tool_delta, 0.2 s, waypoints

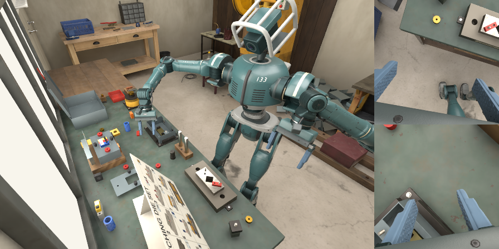R -237 707 856, 0 92 -38, -100 0 -1, 58. L 329 536 507, -25 95 -19, -61 0 79, 110. Base. Camera 788, -2 61 79, 100 3 0

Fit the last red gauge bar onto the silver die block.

R463537492503499494500 L501500500500500500500 B499500500
